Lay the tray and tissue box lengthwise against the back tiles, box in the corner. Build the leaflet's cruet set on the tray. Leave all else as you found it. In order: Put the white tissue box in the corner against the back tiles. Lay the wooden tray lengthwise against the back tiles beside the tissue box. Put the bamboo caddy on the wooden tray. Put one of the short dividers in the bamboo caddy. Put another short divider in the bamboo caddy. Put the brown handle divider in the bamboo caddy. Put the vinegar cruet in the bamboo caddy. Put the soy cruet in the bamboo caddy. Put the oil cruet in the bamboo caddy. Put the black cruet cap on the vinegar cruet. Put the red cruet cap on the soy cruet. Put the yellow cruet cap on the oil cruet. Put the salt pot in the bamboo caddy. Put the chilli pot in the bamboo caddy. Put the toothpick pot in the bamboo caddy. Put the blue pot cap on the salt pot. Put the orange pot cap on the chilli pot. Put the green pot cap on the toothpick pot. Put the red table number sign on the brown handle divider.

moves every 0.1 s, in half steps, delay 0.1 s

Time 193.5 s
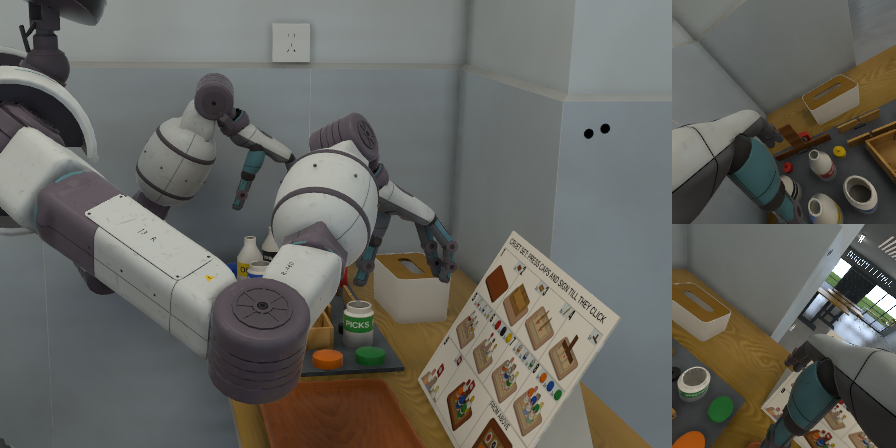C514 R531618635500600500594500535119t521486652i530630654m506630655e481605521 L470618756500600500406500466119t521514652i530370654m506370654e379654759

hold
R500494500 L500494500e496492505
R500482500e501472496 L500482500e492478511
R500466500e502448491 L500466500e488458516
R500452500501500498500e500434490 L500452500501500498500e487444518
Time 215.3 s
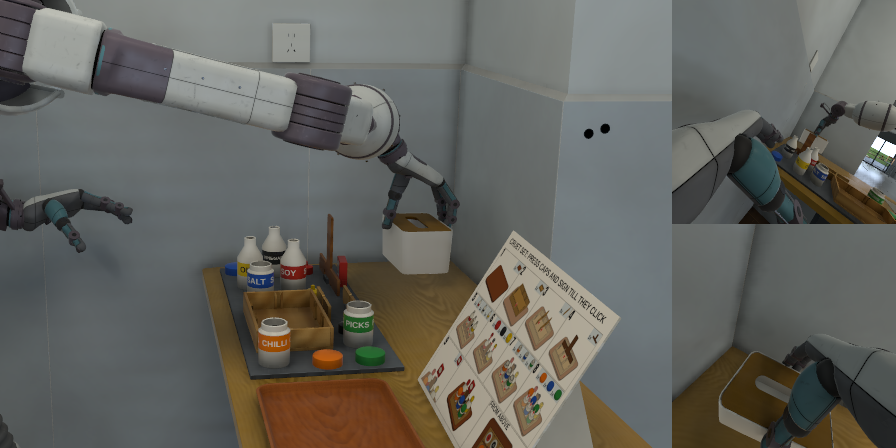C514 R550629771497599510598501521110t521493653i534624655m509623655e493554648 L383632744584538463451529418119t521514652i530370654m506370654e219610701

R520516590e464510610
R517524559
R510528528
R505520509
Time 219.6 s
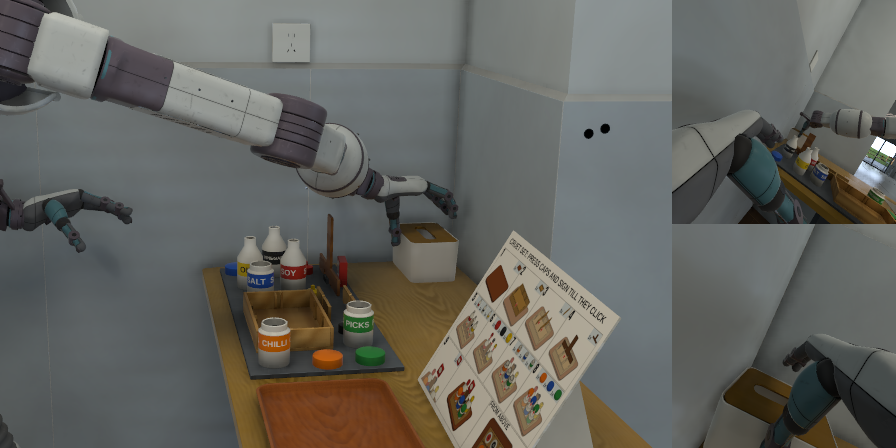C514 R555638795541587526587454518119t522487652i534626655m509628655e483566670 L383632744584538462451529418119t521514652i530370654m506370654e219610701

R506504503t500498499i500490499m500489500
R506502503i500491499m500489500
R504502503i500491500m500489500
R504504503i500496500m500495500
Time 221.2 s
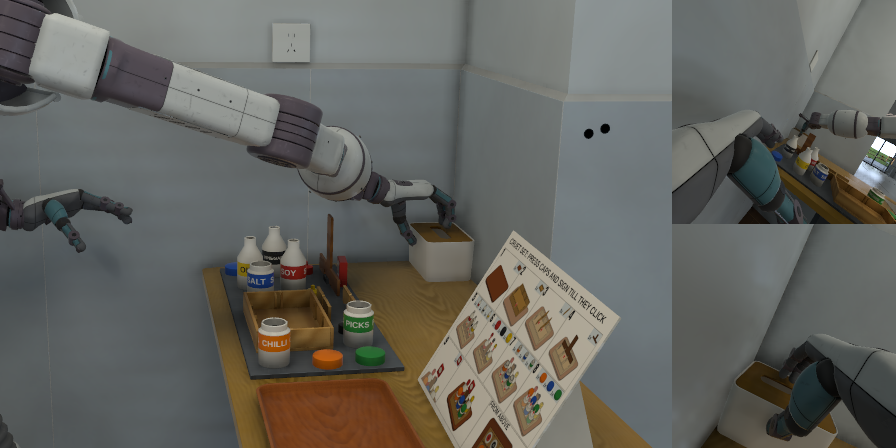C514 R559641797542587527587453517064t521512654i533596655m509598654e481567674 L383632744584538462451529418119t521514652i530370654m506370654e219610701

R512500502t501497499
R512502504t500499499i500503500
R512502504
R498502500
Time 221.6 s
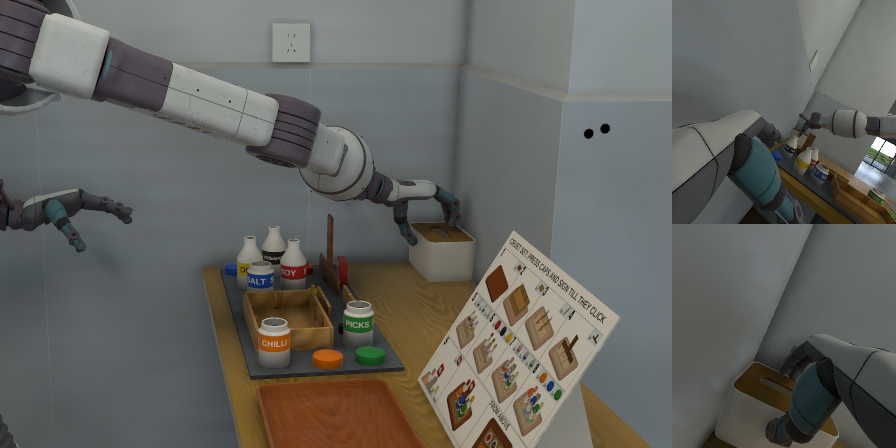C514 R561641797542587527587453517078t521507653i534606655m509606655e480567675 L383632744584538463451529418119t521514652i530370654m506370654e219610701

R496502499t501504501
Rt501505501
hold
hold
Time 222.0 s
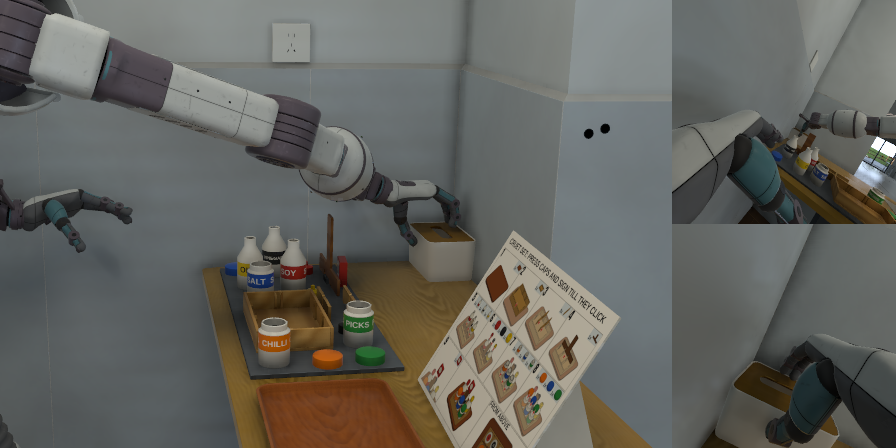C514 R561641797542587527587453517078t521507653i534606655m509606655e480567675 L383632744584538462450529418119t521514652i530370654m506370654e219610701

Rt501505500
R498500502t500502500i500498500m500498500
R486494500t500501500i500495500m500494500
R477484494i500492500m500491500
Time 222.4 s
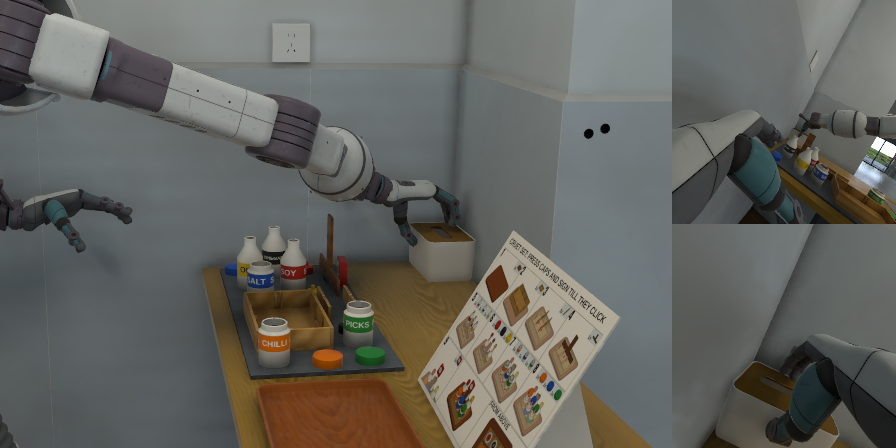C514 R560641797542587527587453517077t521508653i534606655m509606655e480567675 L383632744584538462451529418119t521514652i530370654m506370654e219610701

R480464487502498500500i500490500m500489500
R491448470504496501500i500489500m500489500
R491440442510492500500i500488500m500489500e545468400
R484448412514488500500i500488500m500489500e549470364
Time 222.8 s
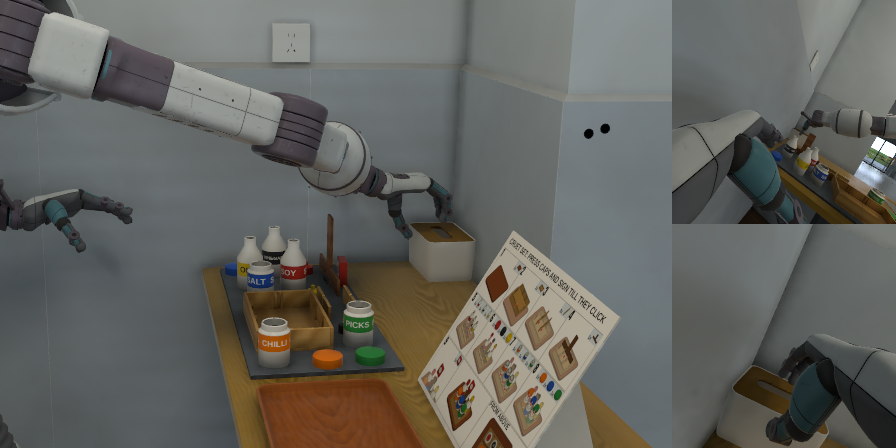C514 R557635795542586528586452518065t521509653i534595655m509594655e484565668 L383632744584538462451529418119t521514652i530370654m506370654e219610701

R475462391518486503500i500489500m500489500e542478343
R470472384517486505500i500494500m500494500e528486340
R467486381515486505500t500502500m500499499e517490345
R464494383513488504500t500508500i499498499m500498499e506492351
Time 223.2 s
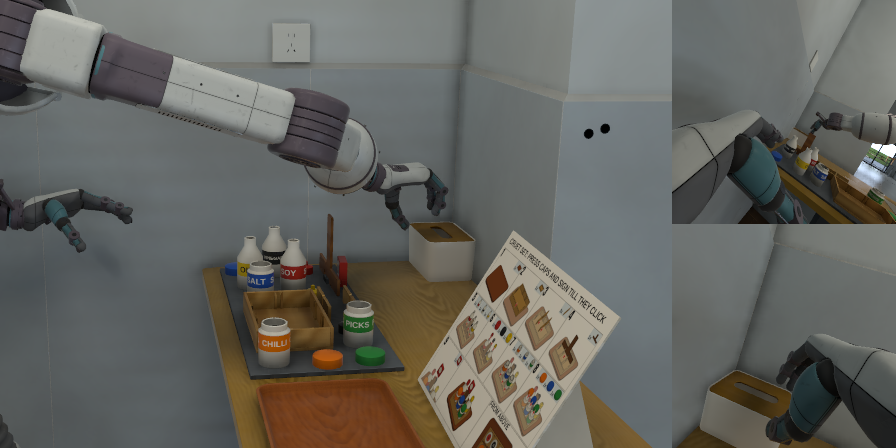C514 R553626779539583539585451519053t521509653i534583655m509582655e492560640 L383632744584538462450529418119t521514652i530370654m506370654e219610701

R463500382512490504500t500505500i500498500m500498500e497490360
R462500384512490504500t500507500i500498500e490486365
R460504384509490506500t500507500e485484370
R458508384509492508500t500510500e480484375
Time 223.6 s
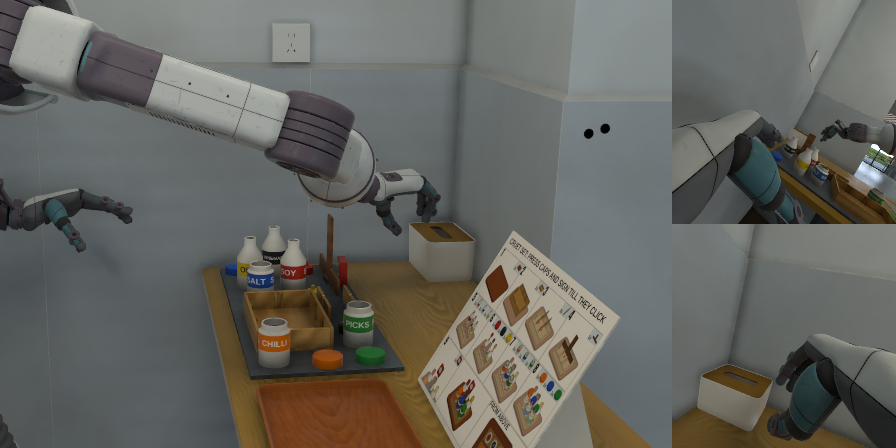C514 R546624753534580550584450521044t521515653i534580655m509580655e493558612 L383631744584538462451529418119t521514652i530370654m506370654e219610701

R460504384507492505500t500511500e473478380
R460506384507494505500t500512500e468474385
R458510386505494507500t500512500e465472391
R456514385503496507500t500502500i500499500m500499500e462470397
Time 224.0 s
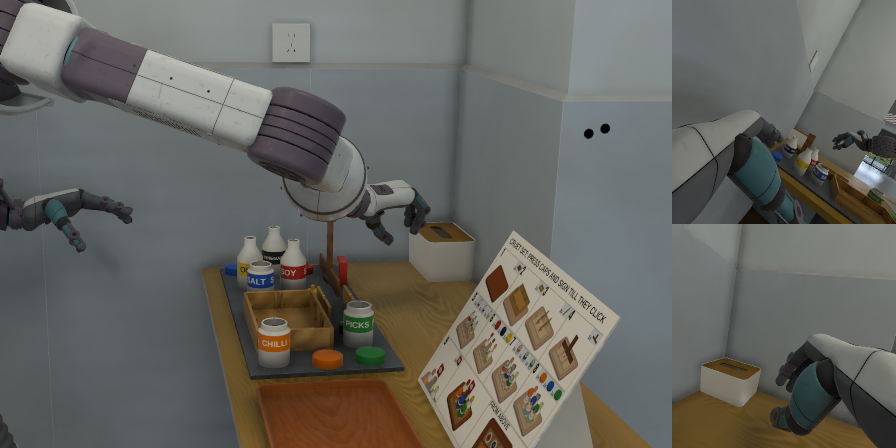C514 R538625730529578556585452523032t522527653i534579655m509579655e488554588 L383631744584538462451529418119t521514652i530370654m506370654e219610701

R458510386503496507500t500505499i499496499m500497499e460464400
R460508386501496506500t500501500i500500499m500500499e457458404
R458514388499498508500i500501500m500501500e456458412
R460510388499500506500t500504500i500499500m500499500e455454418
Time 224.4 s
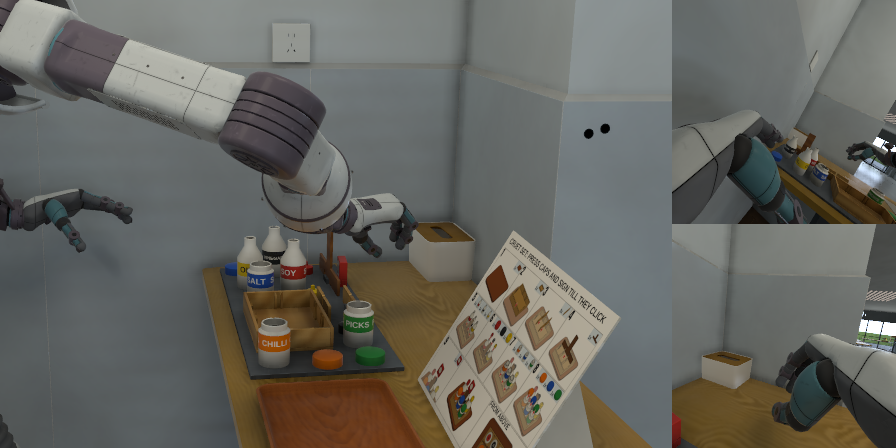C514 R529627708525578558586455524023t522533653i533577654m509578654e480548568 L383632744584538462450529418119t521514652i530370654m506370654e219610701

R460510388499500506500t501509498i500496499m500496499
R458514388497500508500t501513497i499494499m499494498
R457512390495500507500t499499501i500502501m500502501
R457512390493500507500t499496501
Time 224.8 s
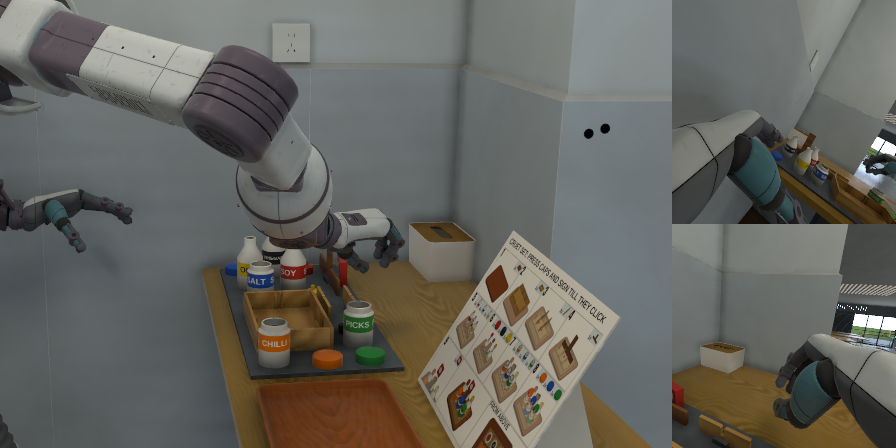C514 R521629686522579557588458524013t522541652i533575653m509575653e471538552 L383632744584538462450529418119t521514652i530370654m506370654e219610701

R457512390493502507500t499494502i501505501
R457512390493504507500m500502500
R457512392491504507500
R457514392489504508500e447442455
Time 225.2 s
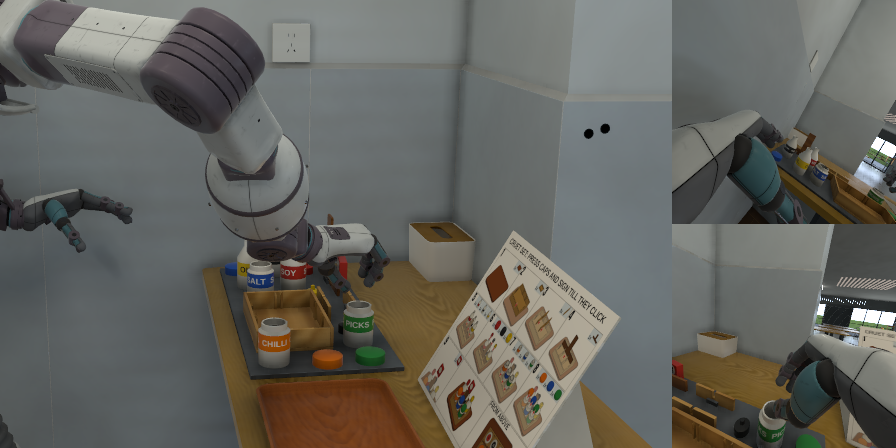C514 R513631666520582553589463525021t521537653i534579655m509579655e461527540 L383632744584538462450529418119t521514652i530370654m506370654e219610701

R459512392489504508500e444442456
R457512392487504508500e444442460
R457512392485504508500
R455514391484506510500
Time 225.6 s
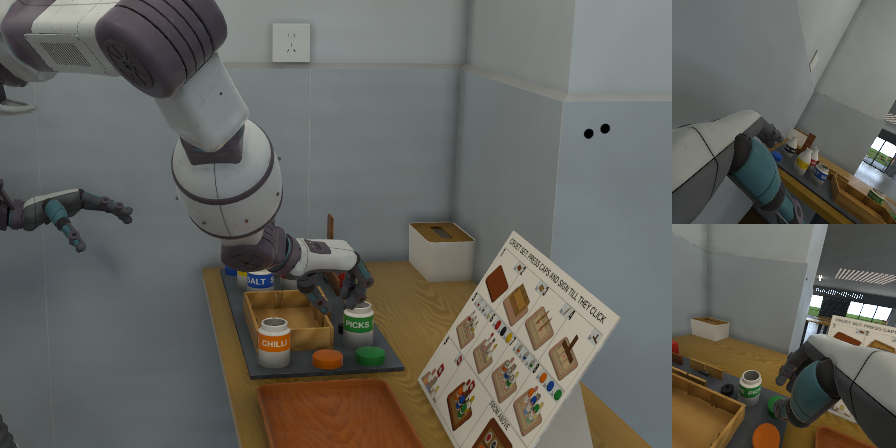C514 R505634644517587547592468525022t521537653i534579655m509579654e451515532 L383632744584538462451529418119t521514652i530370654m506370654e219610701

R457514394482506509500
R457516394480506509500
R456516396478506509500
R457516394476508508500
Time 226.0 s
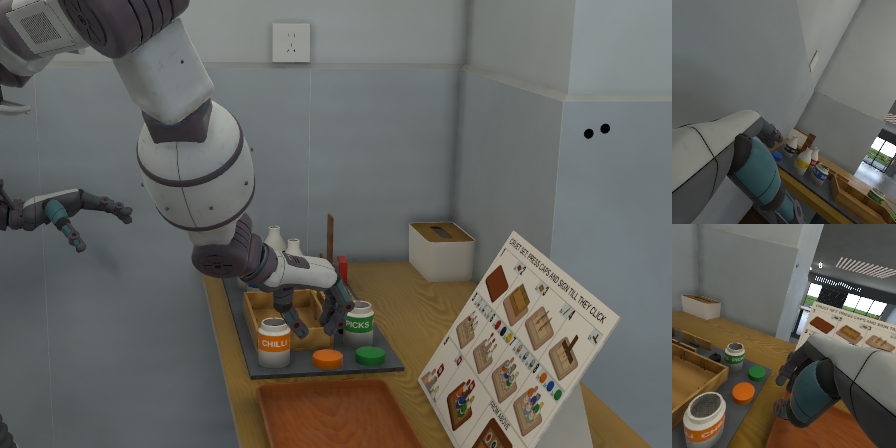C514 R496637622514592536594476524022t521537653i534579655m509579654e441504527 L383632744584538462451529418119t521514652i530370654m506370654e219610701

R456518396476508510500
R458520396474508510500
R458524400472506512500
R460528408472506510500
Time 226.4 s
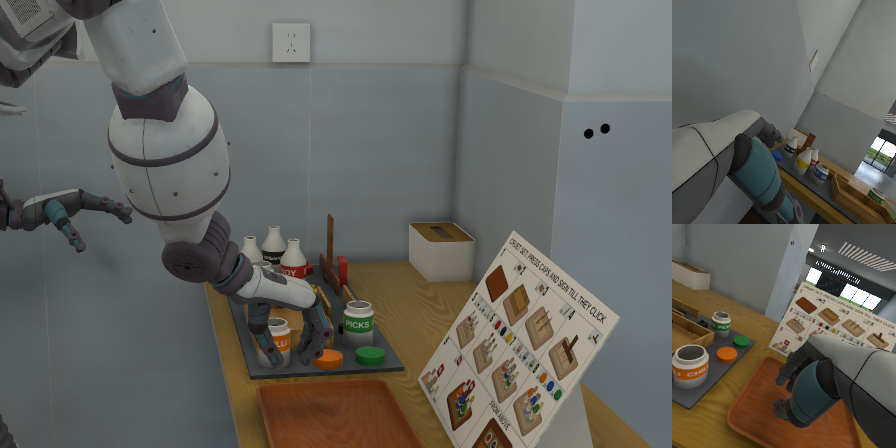C514 R486641598509598518597487522022t521537653i534579655m509579654e436494526 L383632744584538462451529418119t521514652i530370654m506370654e219610701

R471532430476506508500
R481530454483504505500
R491520478
R495510493496500501500
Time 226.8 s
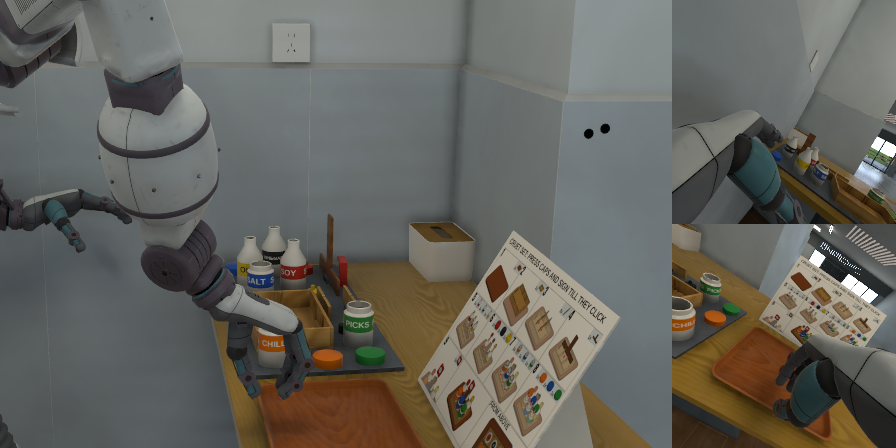C514 R480646583505600504598494520022t521537653i534579655m509579654e437491529 L383632744584538462451529418119t521514652i530370654m506370654e219610701

R498502500
hold
hold
hold
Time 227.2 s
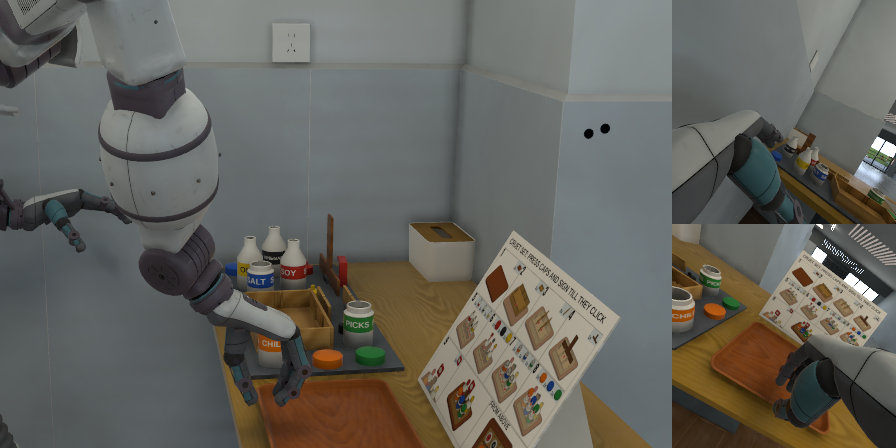C514 R479648581504600501598496520022t521537653i534579655m509579654e438492529 L383632744584538462451529418119t521514652i530370654m506370654e219610701

hold
hold
hold
R502500498
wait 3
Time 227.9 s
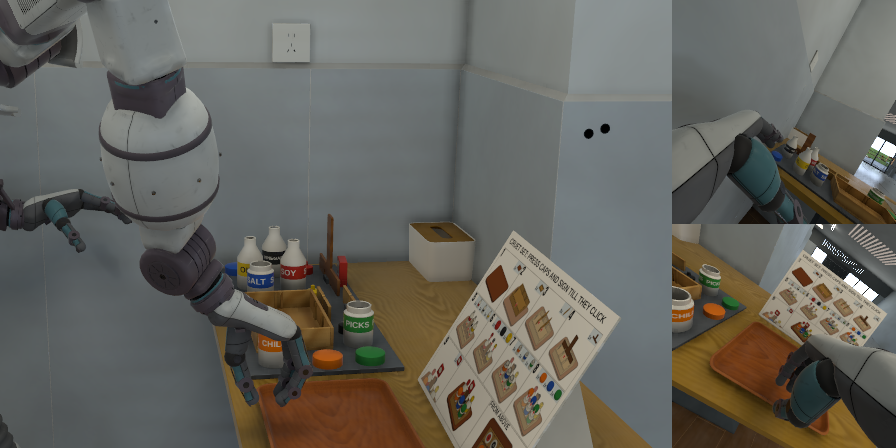C514 R480648581504600501598496520022t521537653i534579655m509579654e438492529 L383632744584538462451529418119t521514652i530370654m506370654e219610701

R500524500500500502500
R500550502502502502500
R500568502
R496562499
R475540494
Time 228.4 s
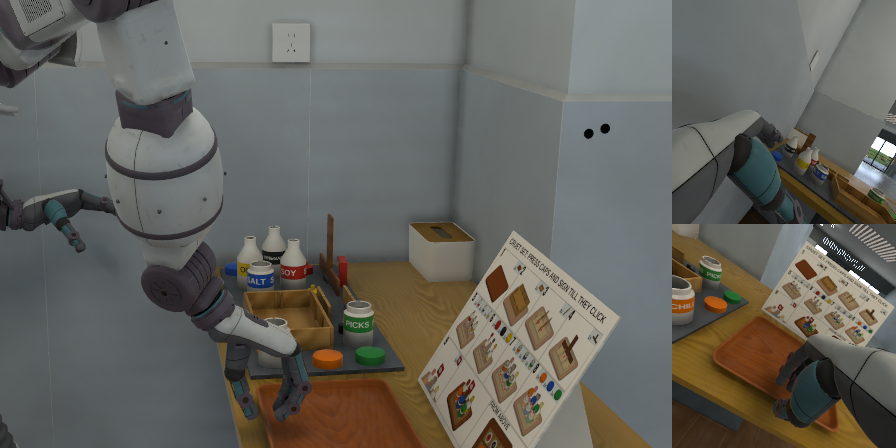C514 R479656581503600501598497519022t521537653i534579655m509579654e442499529 L383632744584538462450529418119t521514652i530370654m506370654e219610701

R451518490
R433506487499498494500
R429508486502498486500
R437510488503500482500i499498500
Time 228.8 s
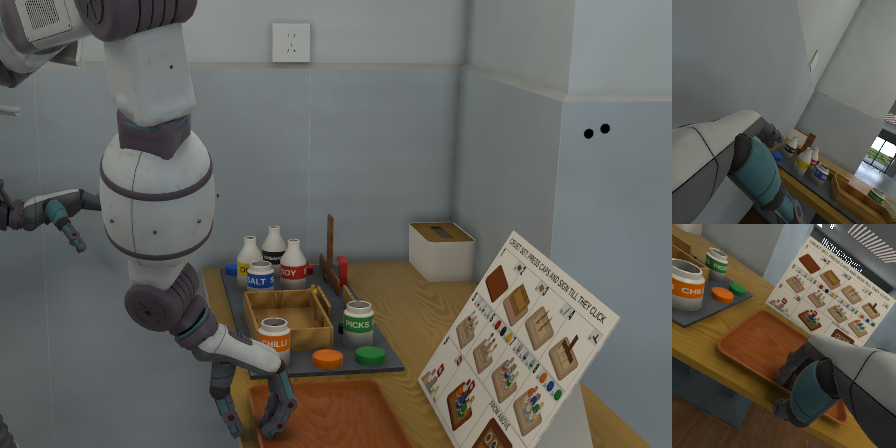C514 R472660579505600501598495519023t521537653i534581655m509580654e445503530 L383632744584538462451529418119t521514652i530370654m506370654e219610701

R451508490503500484500i499498500m500498500
R471506493502500490500
Ri500497499
hold
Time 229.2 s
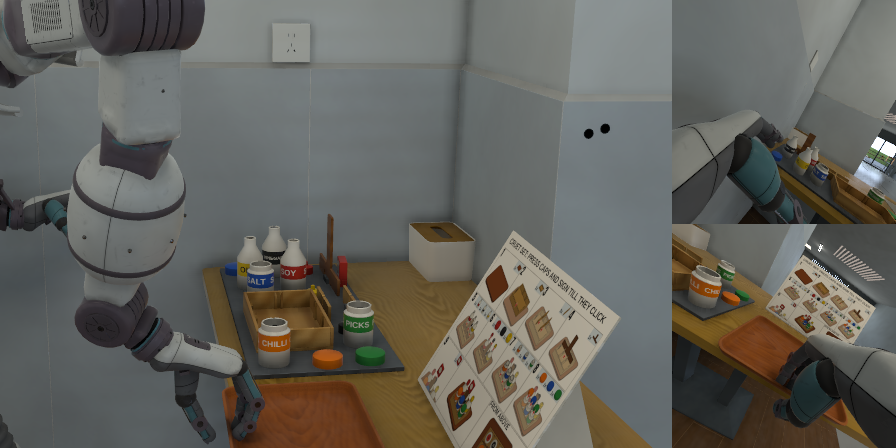C514 R464661578516599503597484519023t521537653i533580655m509580654e447508530 L383632744584538462450529418119t521514652i530370654m506370654e219610701

R496504499i500497499
hold
R496508499501500496500t500503500i500499500m500499500
R492512497503500482500t500505500m500500501
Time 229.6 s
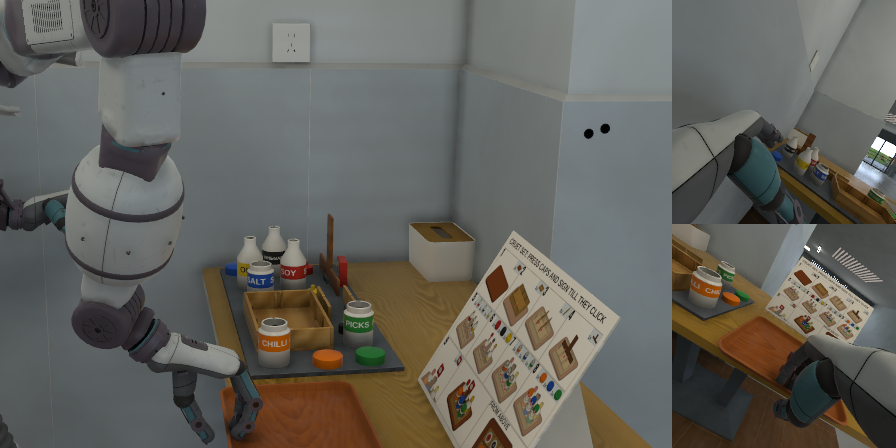C514 R463661578517598504597482519022t521537653i534580655m509580654e447509530 L383632744584538462451529418119t521514652i530370654m506370654e219610701

R492514497507500471500m500501500
R494514499508500465500t500505500i500499500
R498514500508500463500t500504500m500499500
R498512500506500461500t500504500m500500501
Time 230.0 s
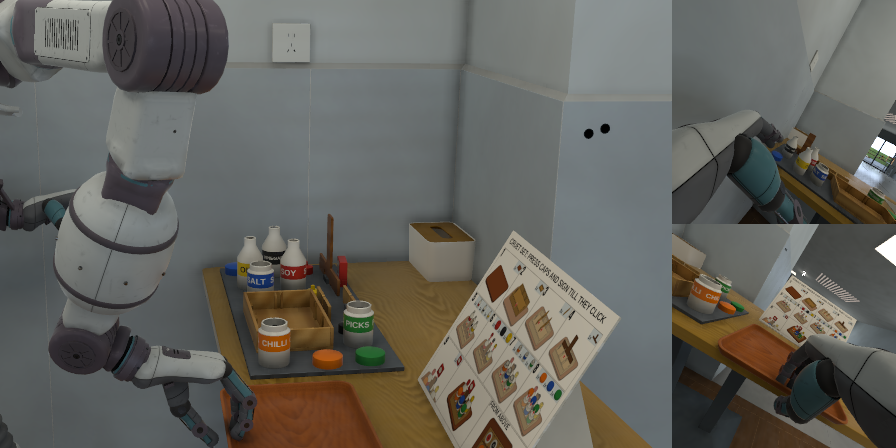C514 R463662577534594507592465518018t522542653i534580655m509580654e453520533 L383632744584538462450529418119t521514652i530370654m506370654e219610701

R498510500506500463500t500504500
R500508500506500463500t500504500m500501500e527598535
R500506500505500466500t500504500e510586524
R498506498506502466500t500504500
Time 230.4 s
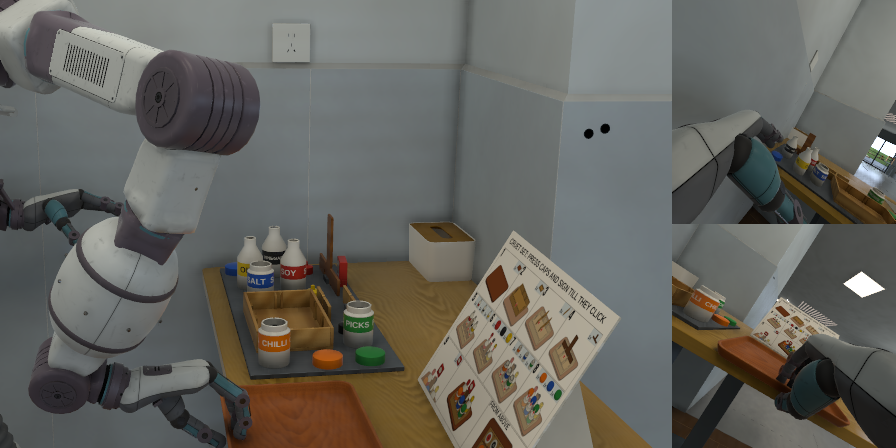C514 R464664578557581512580442516012t522547653i534579655m509581655e461538541 L383632744584538463451529418119t521514652i530370654m506370654e219610701

R494506499505502470500t499500500i500499500m500499500
R498504500503502482500t500507497i499494498m500495498
R502500500501500492500t500501500i500498500m500499500
Rt500502500i500496500m500496500
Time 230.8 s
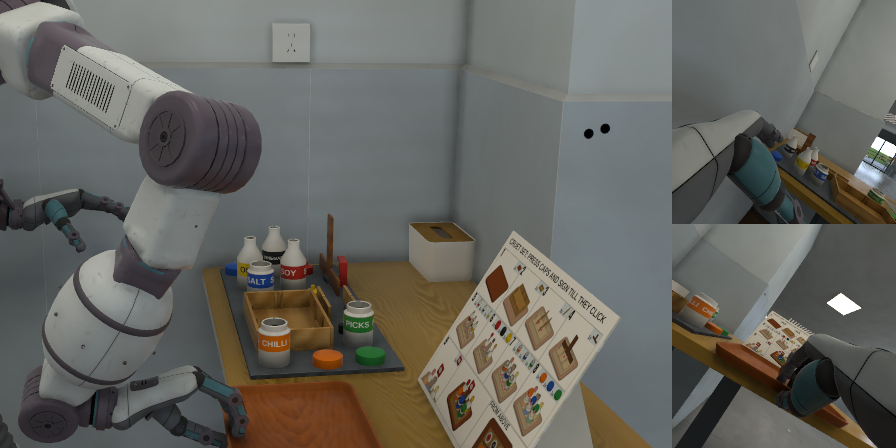C514 R464664578569571514569429513005t522552652i533576654m509578654e461550544 L383631743584538462450529418119t521514652i530370654m506370654e219610701

Rt500495501i500502501m500497501
Rm500496500
Rm500495500
Rt501509497i499494498m500496498
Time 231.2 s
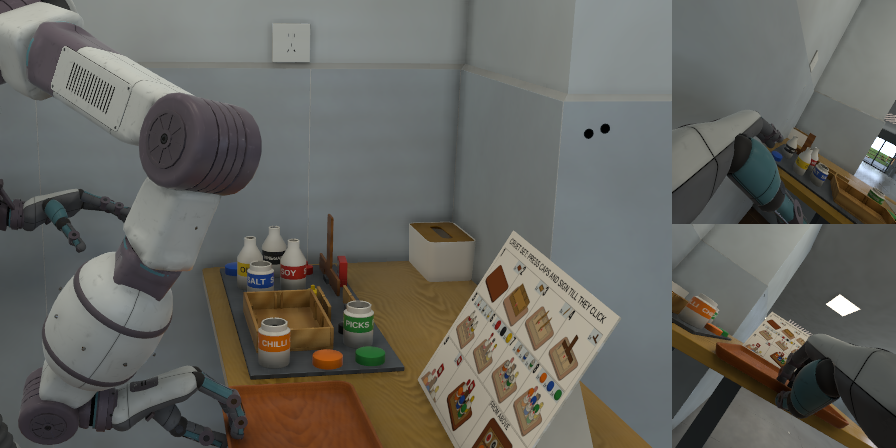C514 R464664578570570514569429513008t521548653i533578655m509576655e461551544 L383632744584538462451529418119t521514652i530370654m506370654e219610701

Rt503523491i498486496m499490495
R500494500501500496500t504534484i498481493m499485491
R504484501501500492500t504531485m499485493e493498493
R518468503501498492500e494474487
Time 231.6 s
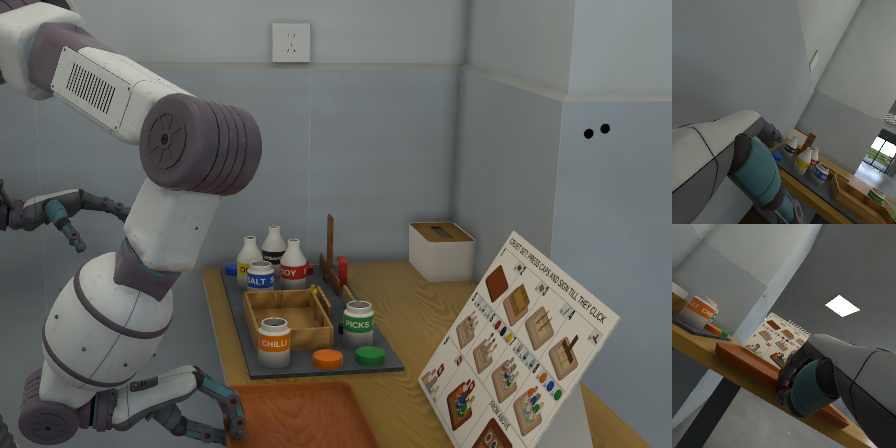C514 R464664578570570515568428513000t522554651i533573654m509573653e461551544 L383632744584538462451529418119t521514652i530370654m506370654e219610701

R532452503501496494500e497446483
R550430506501492494500i497484494
R561414510501490494500m498484492
R571406510501488492500
